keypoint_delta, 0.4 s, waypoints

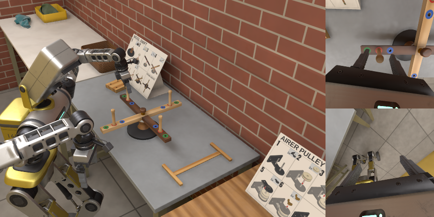R -245 808 809, 0 100 0, -10 0 -100, 110. L -185 915 1558, 18 98 7, 35 0 -94, 59. Base. Camera 1093, 1 56 83, 100 -1 0

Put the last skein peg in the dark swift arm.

R500500500 L482437517500502469479502523 B500500500
